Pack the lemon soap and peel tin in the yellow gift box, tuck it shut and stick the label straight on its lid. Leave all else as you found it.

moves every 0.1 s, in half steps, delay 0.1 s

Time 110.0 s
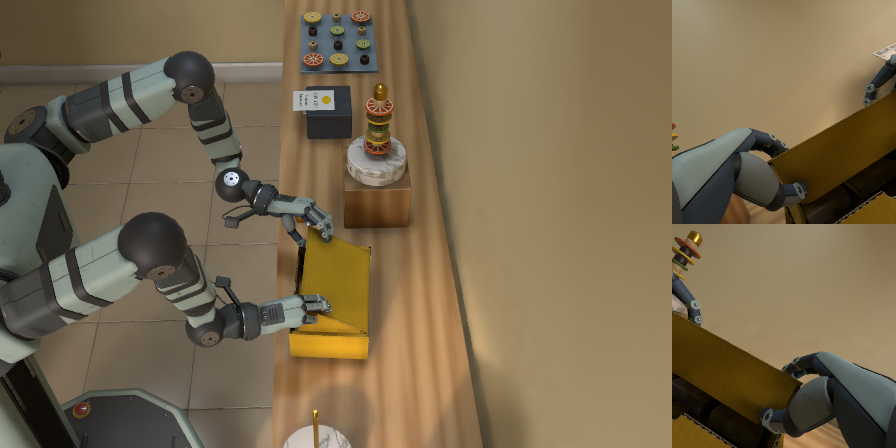C547 R491775450559569542579439491037t513516604i520564605m506567605r492534551e437691415 L492773491553569452421561500033t513482604i520437605m506436605r491465550e435698520

Rt500501500i500501500 Lt500501500i500499500m500503500r500500501
R494502501500500502500t500500499m500497500 L493502498500500502500
R488506503500500506500t500499500r500500501 L489508497503498505500t500501500r500501502
R486510503500502515500i500501500m499498499r500500502 L486512495503498512500t500501500i500499500m500502499r500501502
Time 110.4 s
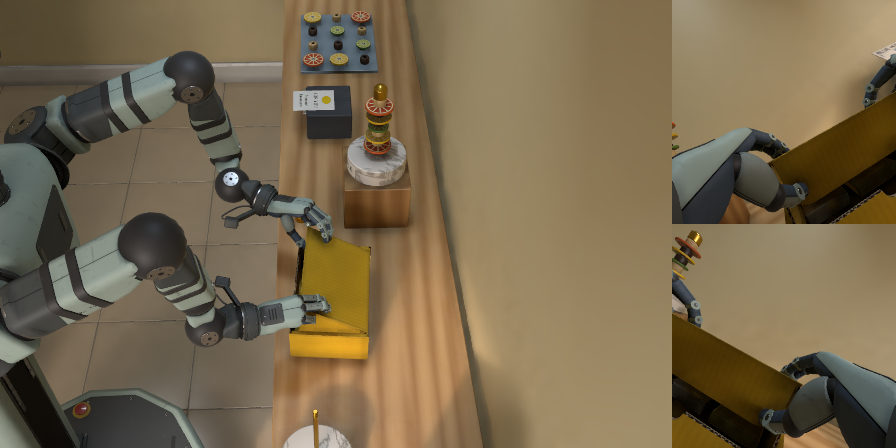C547 R490776450558570542579440491039t512514604i520565605m506567606r492535550e437691415 L491774491553570452420560500035t513483604i520436605m506436606r491465551e435698520

R486508501498502523500 L486512495505498519500
R486506501499502529500t500501500m500499500 L489510497506498525500m500501500
R488502501500502531500i500499500m500499500r500500499 L489506499506500532500i500501500m500501500r500499499
R492502500500500531500t500500499i500501500m500499500 L491502498506500533500t501500500i500499500m500500501
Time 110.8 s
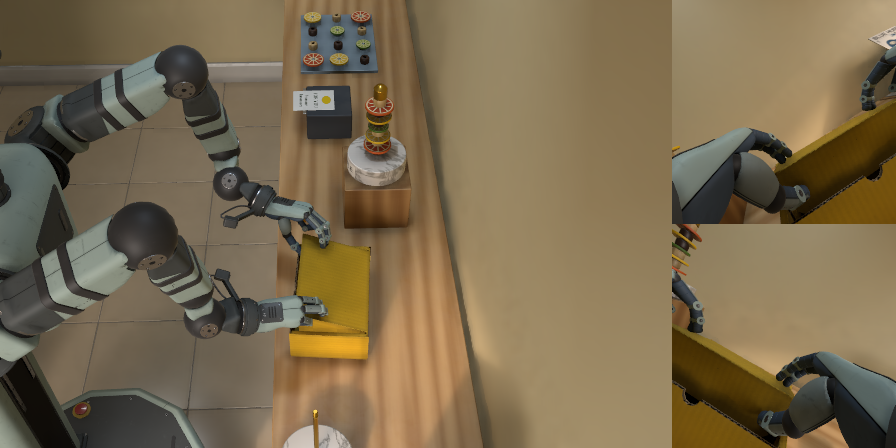C547 R488778451546579540588454490042t512513604i520566605m505569606r492535552e435686416 L489777491543578455412548500039t512486604i520436605m506433606r491466553e433692515

R496500501500498531500t500499500i500502500m500499500 L494500500506500533500t500501500i500498500m500501500
R496498499500498533500i500502500r500500499 L496498499504500534500i500498500
R496496501500498533500m500499500 L498498500504502534500i500498500m500501499
R496500501500498533500t500498500i500502500m500501500 L496500501504502532500t500503500i500496500m500498499
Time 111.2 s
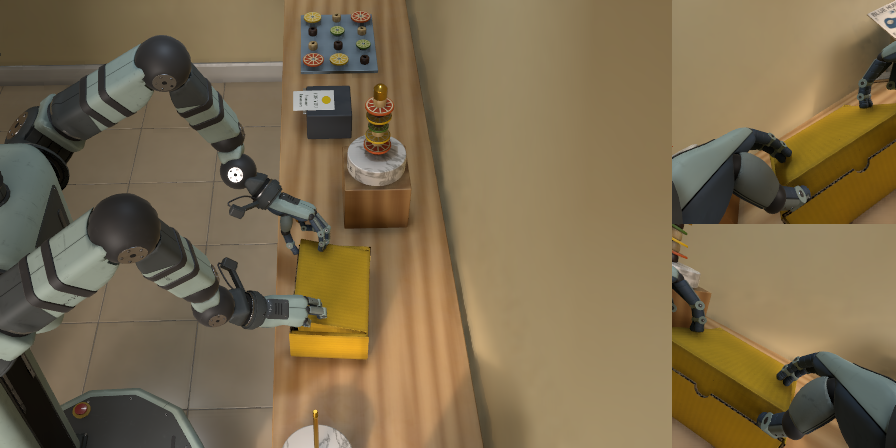C547 R486778451526588540597475491045t512511604i520567605m506570606r492535550e431679413 L488777491522588457403525502041t513486604i520434605m506432606r491465552e428682508

R496506499502498532500i500502500 L494506501504500532500t500504500m499498499r500501501
R496510499504500532500i500502500m500501500 L496508501502500532500r500501502
R496514499504500532500 L498512499502500532500t500503500m499499500r500501503
R496516499503500530500i500501500 L498516500501500531500i500499500
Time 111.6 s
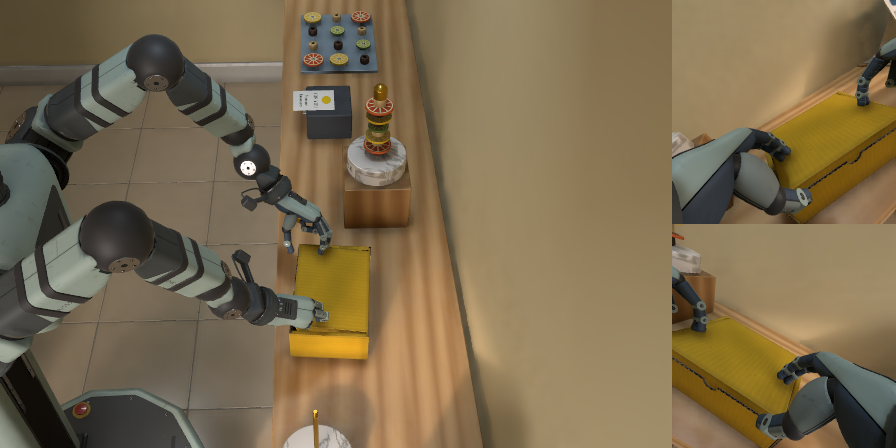C547 R485779451505591541600498491049t512510604i520569605m506573606r492535550e430677408 L486778491501591458400502502047t513490604i520431605m505430605r491466553e426680504

R498516499502500526500i500501500 L498516499500500527500t500502500
R498512499503500520500 L498510500499500519500r500500501
Rm499499500
Rm498499501
